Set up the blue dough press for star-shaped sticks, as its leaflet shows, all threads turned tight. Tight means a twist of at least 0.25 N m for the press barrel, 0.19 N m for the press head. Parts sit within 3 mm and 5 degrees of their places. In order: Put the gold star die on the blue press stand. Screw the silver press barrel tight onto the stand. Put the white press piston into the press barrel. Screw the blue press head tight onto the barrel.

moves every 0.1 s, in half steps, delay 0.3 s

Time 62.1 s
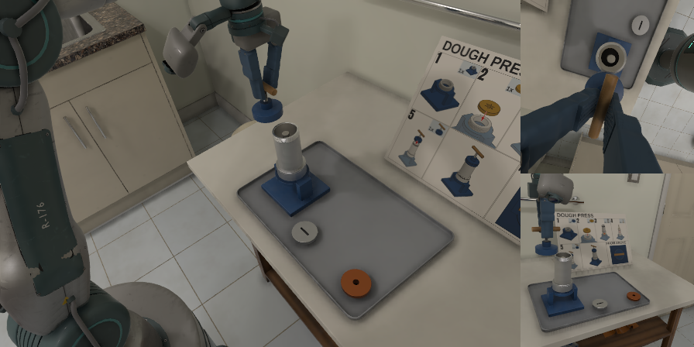C545 R483608408501600500417501444011e428526331

R531510453491502492500
R525516462492502493500
R513512478495500497500
R504506489497500498500
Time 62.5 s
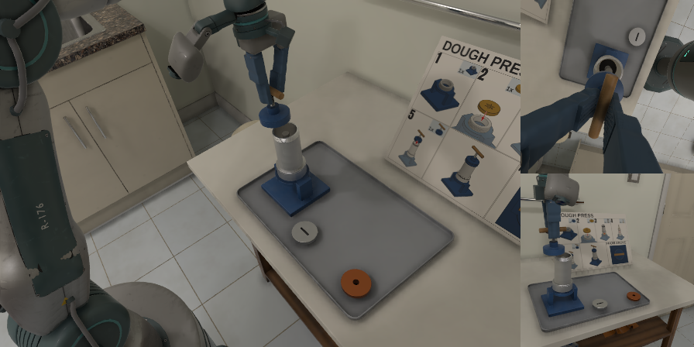C545 R488609402504600496417501444011e429526331

R501502494
R500500493
R500500493502500501500
R500502496503500502500
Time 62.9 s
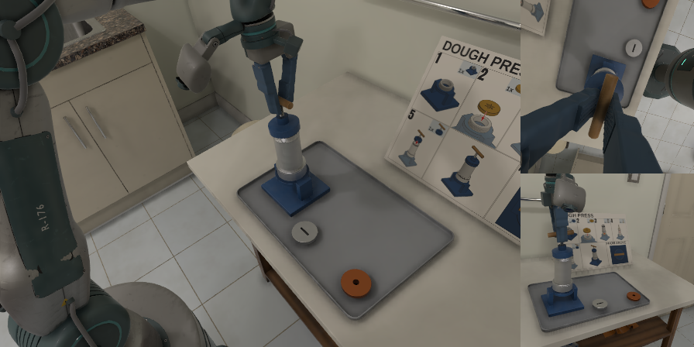C545 R491612398507599492417501445011e429526330

R500502496507500504500
R500502496510500506500
R499504495510500506500
R499504497507500504500
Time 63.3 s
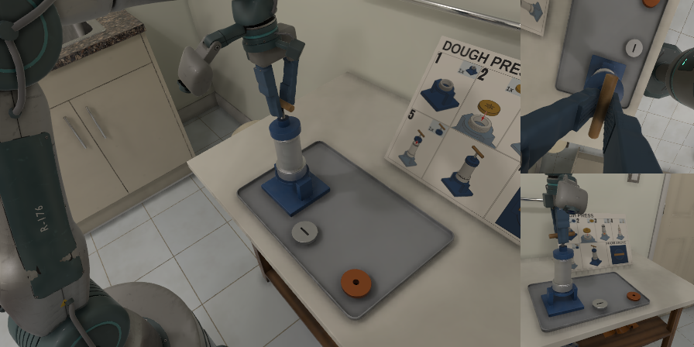C545 R491613398506600494417501445011e429525329

hold
hold
R497502501501542503500
R497502505502586501500
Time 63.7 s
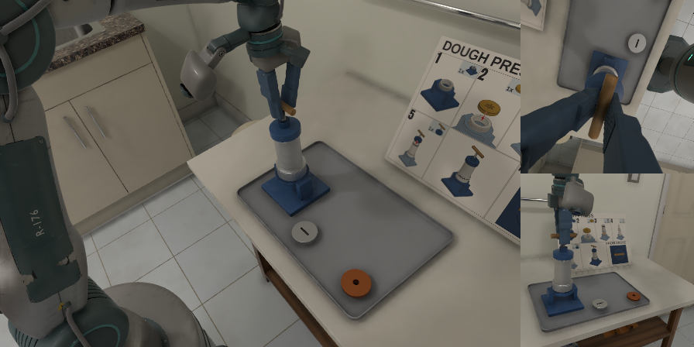C545 R491613397502600500417502445011e429525327

R499502506500604500500
R499502506500604500500
R500502504500604500500
R501502505500604500500
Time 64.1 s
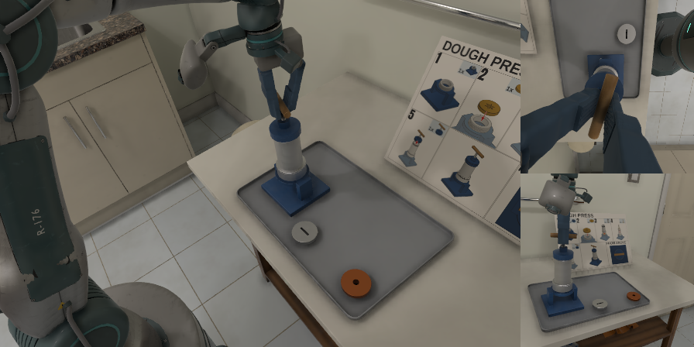C545 R491613398502600500401502483011e430525328

R502502504500604500500
R502500504500596500500
R502500501500560500500
hold
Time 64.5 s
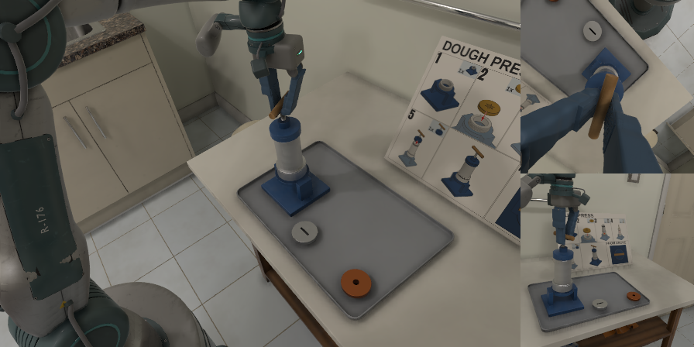C545 R491613399501600498413502550011e431526329

hold
hold
R500502500502500501511
hold
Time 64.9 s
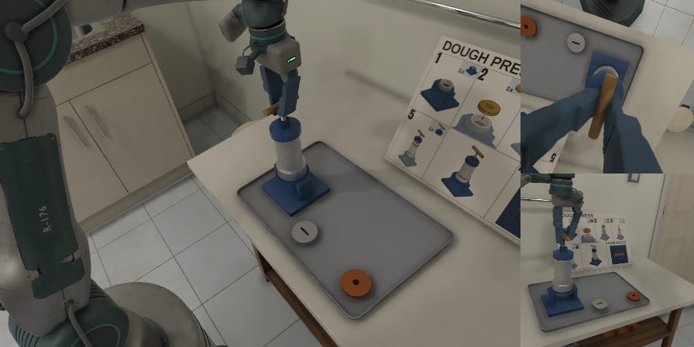C545 R492613399500600498444502583011e432526330

hold
hold
R495482497
R493460500
R491450504
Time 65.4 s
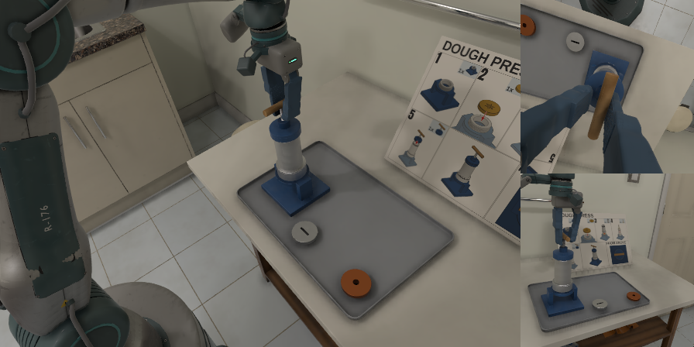C545 R492614399500600498444501583022e432526330

R491454507
R486470515500500500478
R478490529
R477514530
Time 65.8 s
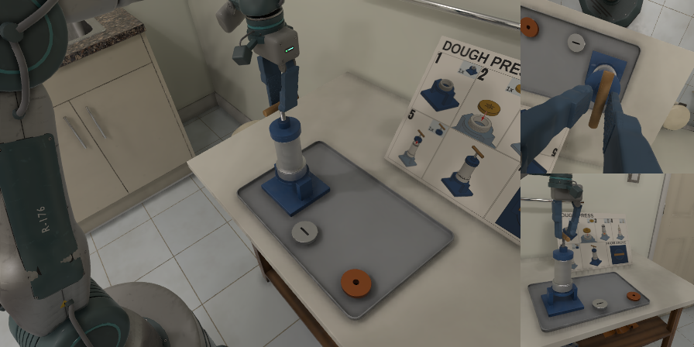C545 R492609400500600499444501583022e431526329

R486536520
R507540509
R532530510
R548516506
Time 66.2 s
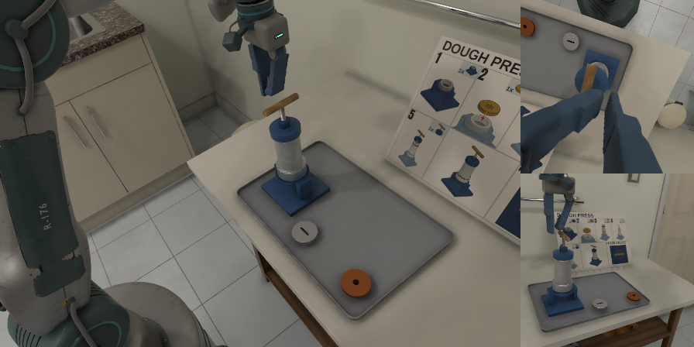C545 R488606406500600498444501583000e430526332

R552506492
R544498473
R536498456
R521498445
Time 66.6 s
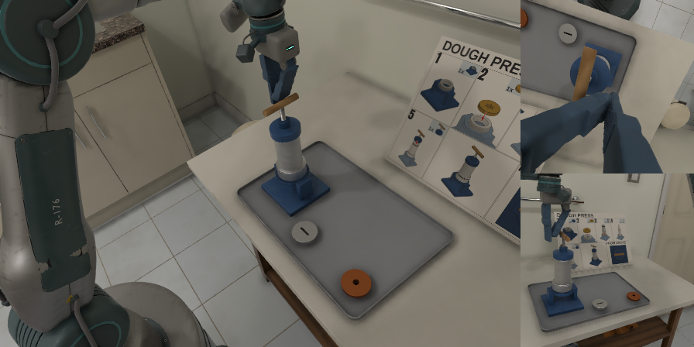C545 R494613408500600498444501583000e435529336

R505498442
R485498444
R466498452
R454496463
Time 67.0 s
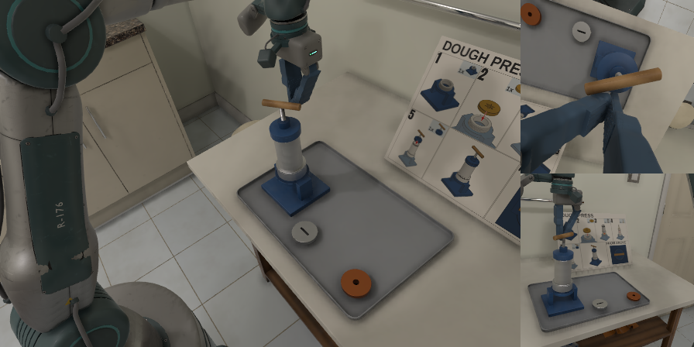C545 R501613400500600499444501583000e437529333

R445496479
R443498498
R444498515
R455498531
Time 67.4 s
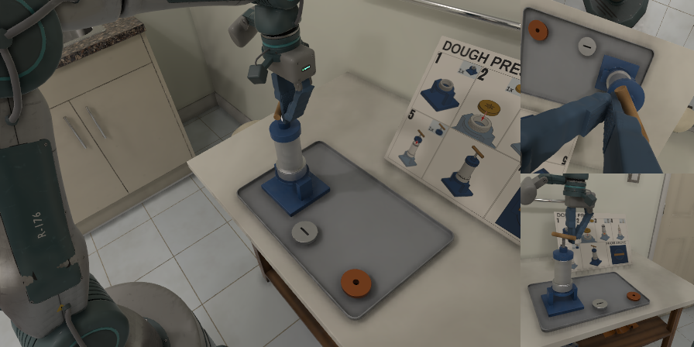C545 R496613390500600499444501583000e431525325

R469498544
R485498552500500500500
R502498555
R519498549
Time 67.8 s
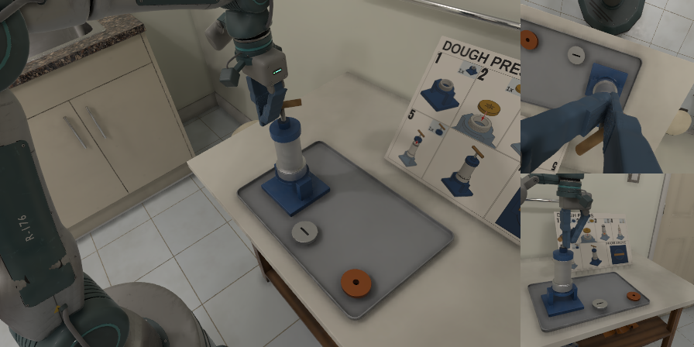C545 R486613392500600499444501583000e426523323

R535498540
R548498524
R556498508
R554498488
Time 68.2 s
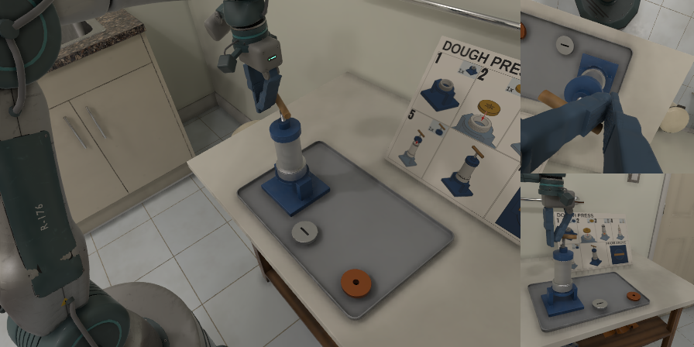C545 R485614405500600498444502583000e429526331

R548498471
R536498456
R523498446
R502498443
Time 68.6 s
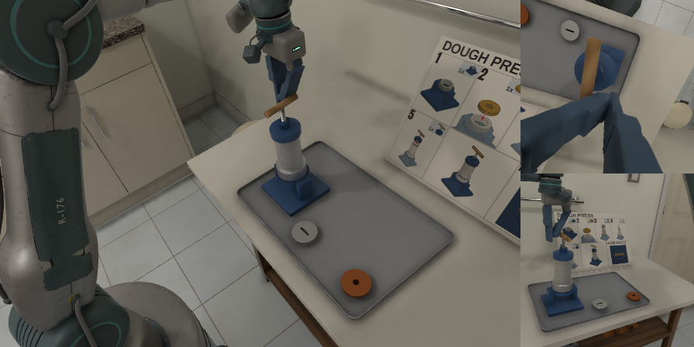C545 R496614407500600498444501583000e436530336

R485498444
R469498451
R455496462
R445496479
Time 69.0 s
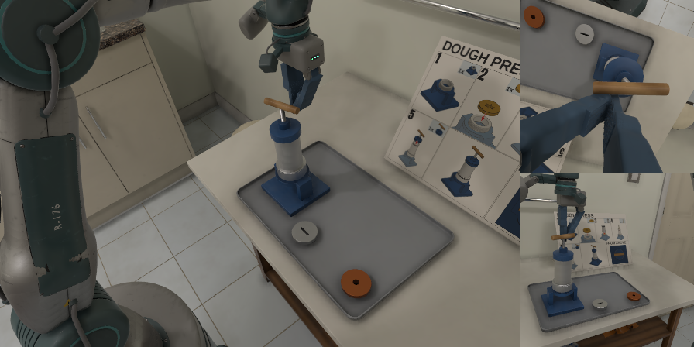C545 R501614397500600499444501583000e436528331

R441498497
R444498515
R454498530
R469498544
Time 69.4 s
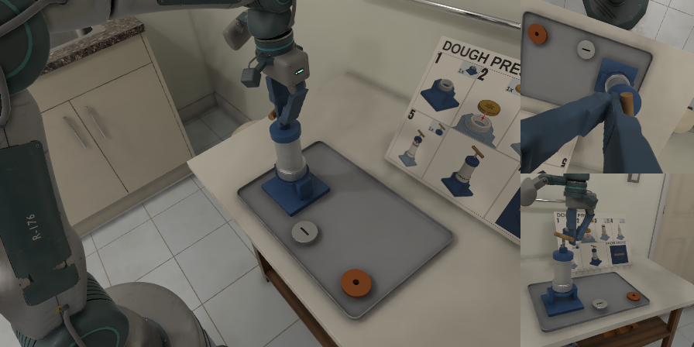C545 R493614389501600499444501583000e429524324

R485498552
R503498553
R519498549
R535498540
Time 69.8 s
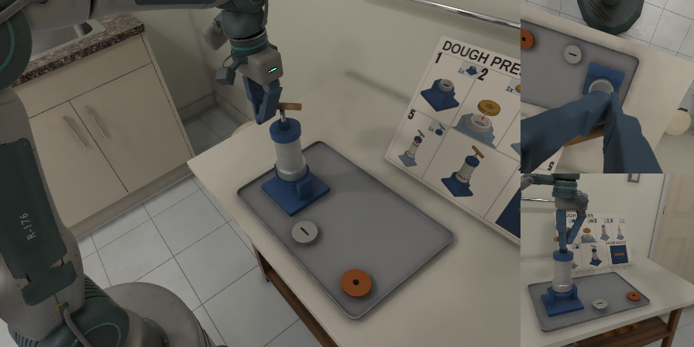C545 R484614394501600498444502583000e426523325

R547498526
R553498509
R555498491
R547498472
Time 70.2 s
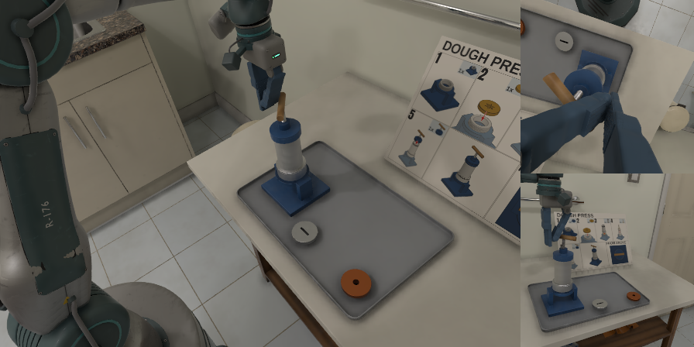C545 R487614407500600498445502583000e431527334

R537498457
R523498446
R506498440
R485498444
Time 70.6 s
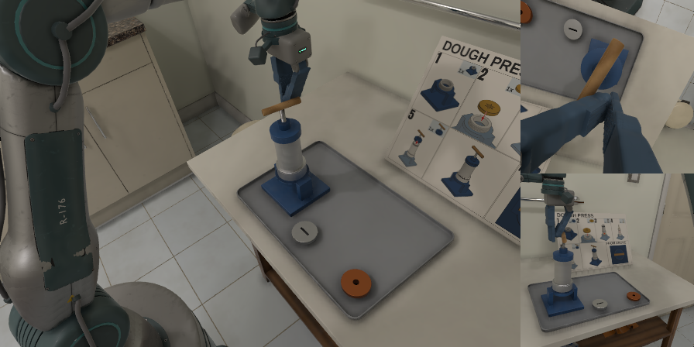C545 R498614406500600498444501583000e437530336

R469496451
R456496464
R448498482
R456498495
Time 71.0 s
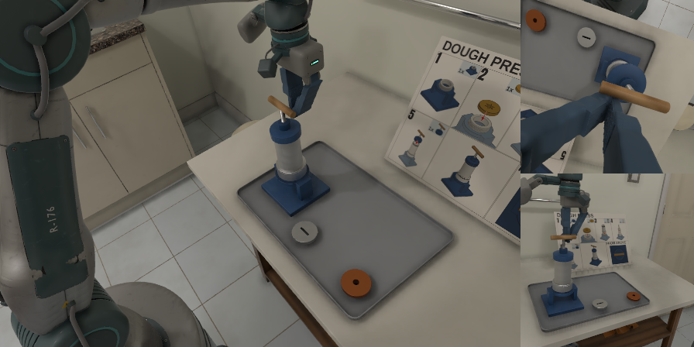C545 R500615394500600499444501583000e435527329

R477498500
hold
R498498499
hold
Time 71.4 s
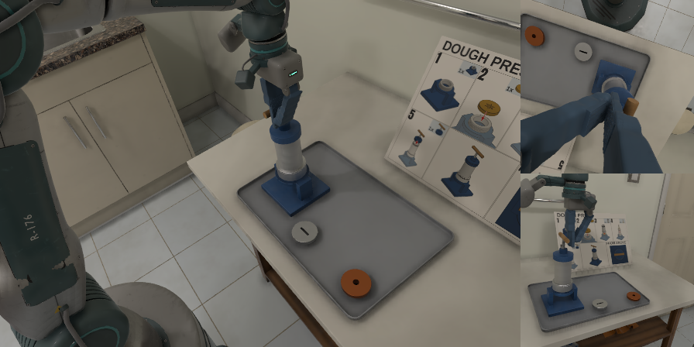C545 R491614390501600499444502583000e428524324

R498488499
R498472499
R497460501500500500512
R499460509
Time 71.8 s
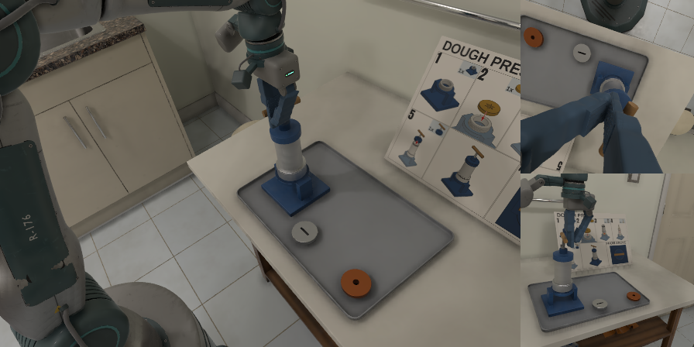C545 R490614390500600498444502583000e428524324

R501470529502506501530
R504484551504516500500
R504494551504516500500
R501498526
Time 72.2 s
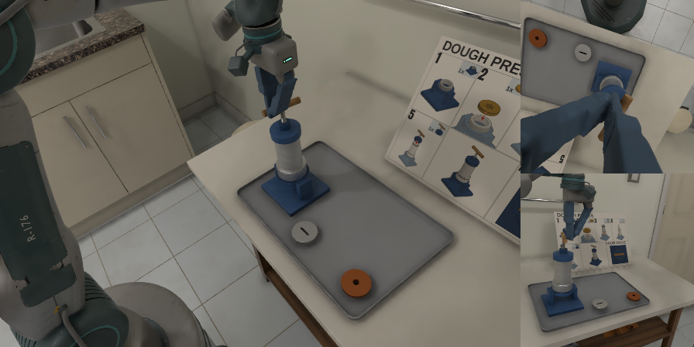C545 R490608391500600498444502583001e427523323

hold
R498496496501500498500
hold
hold
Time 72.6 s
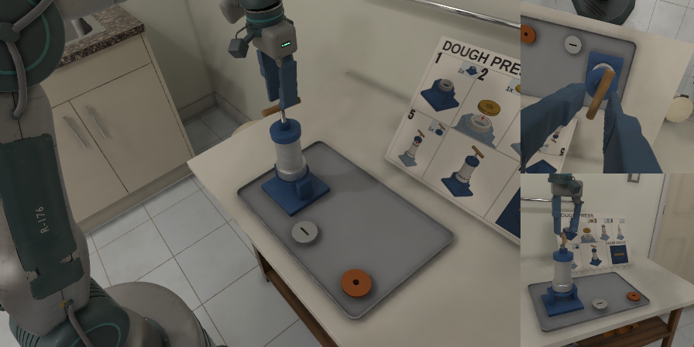C545 R492606401500600500452500588030e430525329

R499510497500512500500
R500524496500522500500
R500532496500516500500
R500532496500506500494
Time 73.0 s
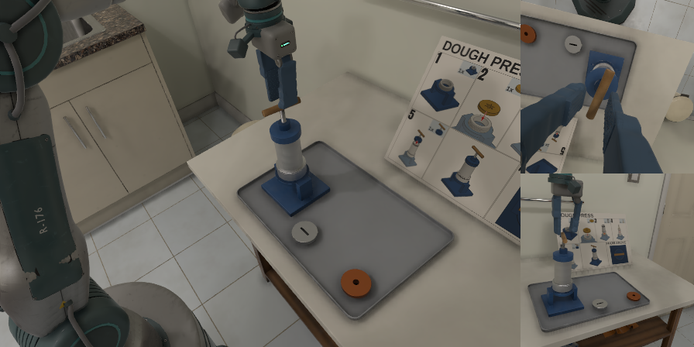C545 R492606400500600501452500588030e430525328

R500524493
R500512493500500500490
hold
R499500497500500500482
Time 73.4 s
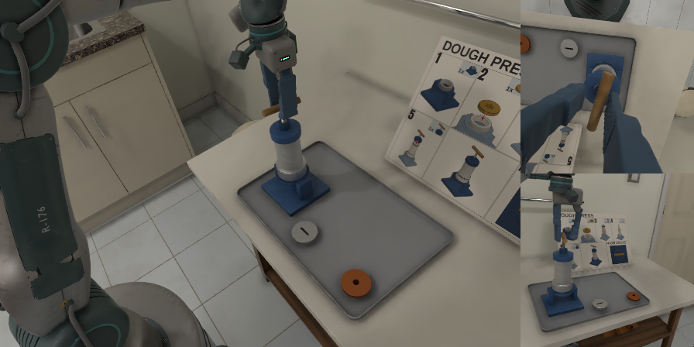C545 R492613400500600500462500592028e431526329

hold
hold
hold
R498498499501506498500
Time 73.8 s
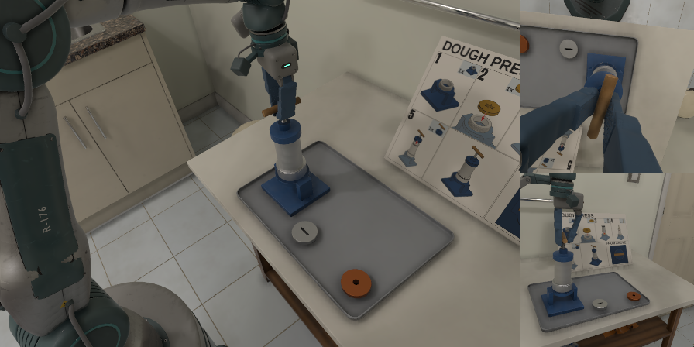C545 R492615399500600500462500592014e432526330

R501498498501542498500
R503498499500580500500
R503498499501596498500
R504498498501598498500
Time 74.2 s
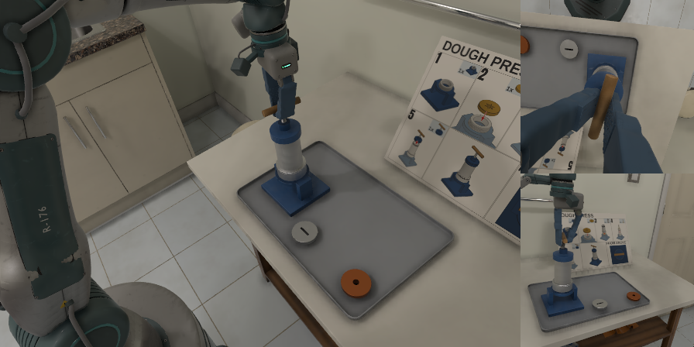C545 R492615399500600500464500593011e432526330

R504498498501598498500
R505498496499594497500
R502498497499580497500
R502498497499562497500
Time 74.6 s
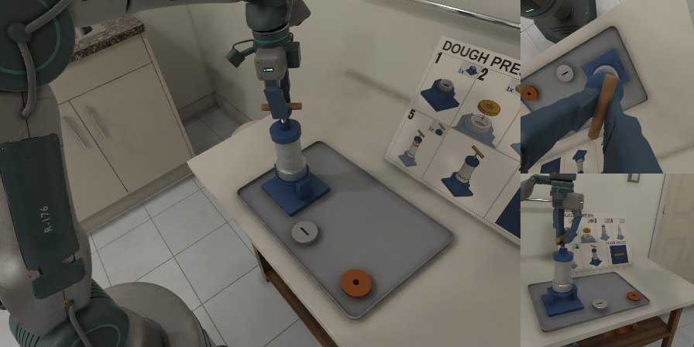C545 R493615399500600500529500596011e432526330

R502498497501546498500
R501498498501532498500
R501498498499518497500
hold
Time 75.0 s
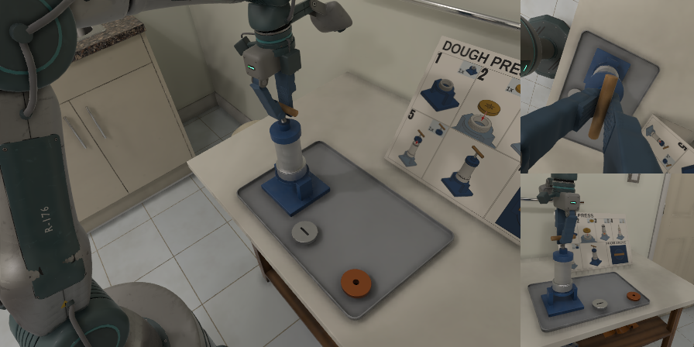C545 R494615399499600500578501563011e433526330

hold
R500498500501506498500
R500498500501512498500
hold
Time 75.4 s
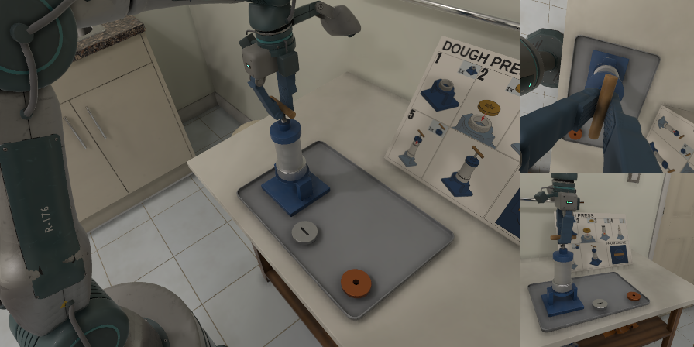C545 R494615398499600499586501550011e433527330

hold
R500498500501502498523
hold
hold
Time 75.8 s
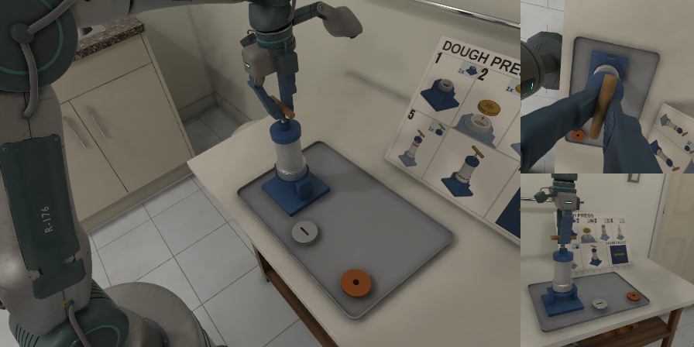C545 R494615398499600499589501546011e433527330

R498496496501502498500
R498492496
R501474498
R501452498501500498507
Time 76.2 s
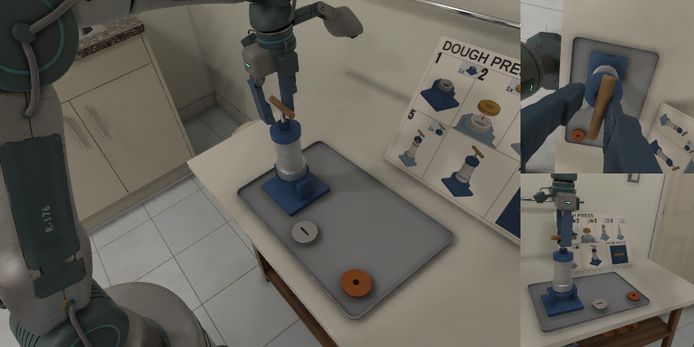C545 R494615399500600499589501546034e433527330

R495430490505500496500
R482422480509500493520
R464436459515500486500
R450460444521500480525
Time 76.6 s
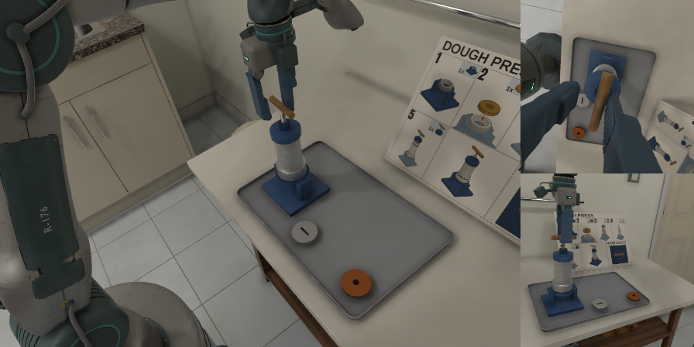C545 R495612399500600500589500545038e432526329

R443472435525500478500
R447478437524500479515
R455482450519500484500
R468488464514500488500
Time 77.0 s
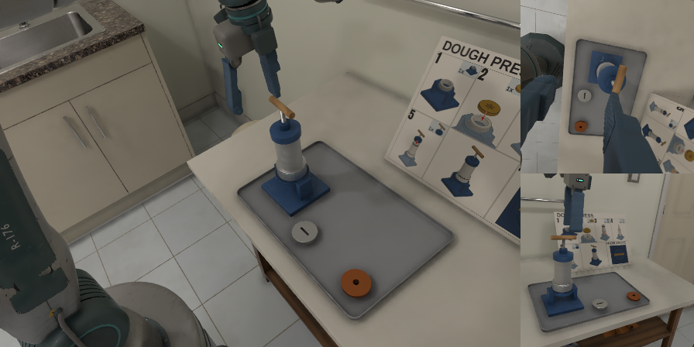C545 R488597391511599511589486544075e418520313

R484494481
R492496493501500498500
hold
R498498499
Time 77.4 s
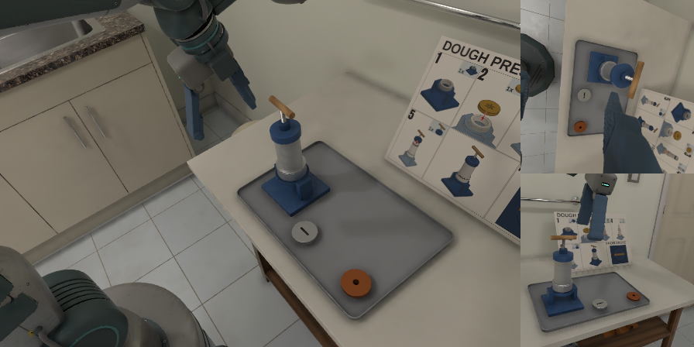C545 R479594381523594525586468541090e401520293

hold
hold
hold
hold
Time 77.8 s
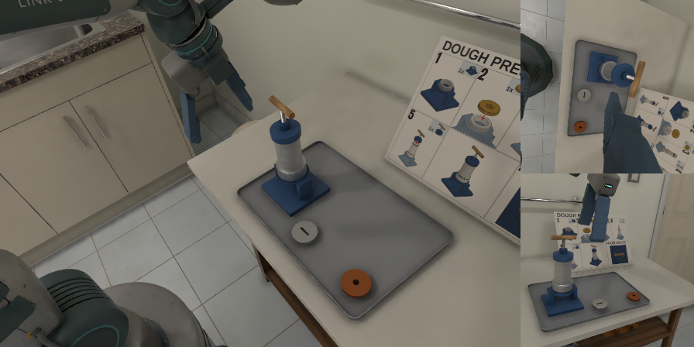C545 R478593380525593526585466540090e400520292

hold
hold
hold
hold
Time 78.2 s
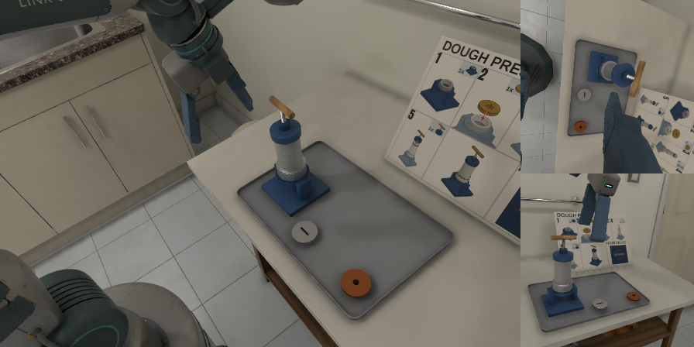C545 R478593380524593526585466540090e400520292

hold
hold
hold
hold
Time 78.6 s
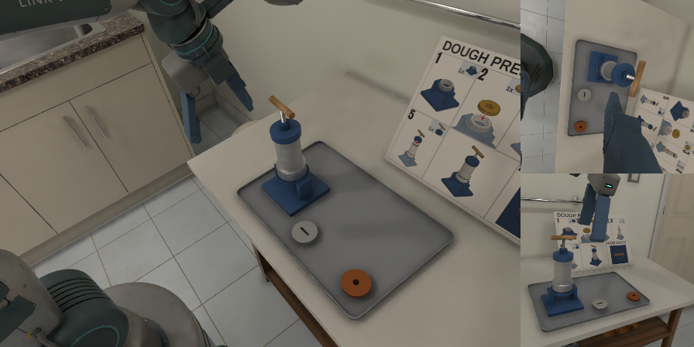C545 R478593380524593526585466540090e400520292

done
